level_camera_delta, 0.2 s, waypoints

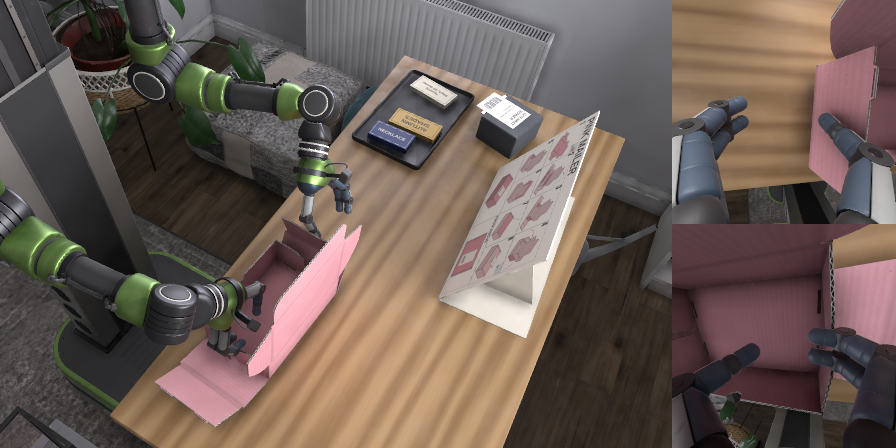R -134 1034 520, 27 96 9, -52 22 -82, 47, tips 0 -33 129, 12 32 131, -12 31 131. L 18 988 748, 28 91 -31, -58 -10 -81, 78, tips 0 48 145, 12 -48 146, -12 -47 146. Base. Camera 1900, 3 80 60, 100 -3 0

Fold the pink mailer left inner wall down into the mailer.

R499503501501500500501t500500500i500501500m500502501 L483505474499500500502t500502500i500500500m500500500
